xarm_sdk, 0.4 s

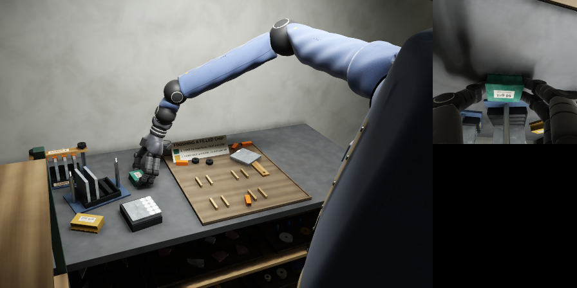R 904 -301 878, 20 37 -91, -87 49 1, 62, tips 0 -44 176, 15 40 177, -15 41 177. Camera 97 611 1654, 41 -78 -46, -87 -49 5
arm.set_servo_cartesian([903.7, -301.2, 877.7, 179.4, 25.1, -119.4])
arm.set_gripper_position(348)
arm.move_thumb(0.0, -44.2, 175.6)
arm.move_index(15.2, 40.5, 176.9)
arm.move_middle(-15.2, 40.8, 177.5)

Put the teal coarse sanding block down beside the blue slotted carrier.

arm.set_servo_cartesian([902.9, -300.6, 875.9, 179.6, 25.2, -119.5])
arm.set_gripper_position(399)
arm.move_thumb(0.0, -49.2, 175.9)
arm.move_index(15.2, 46.1, 177.7)
arm.move_middle(-15.2, 46.3, 177.7)
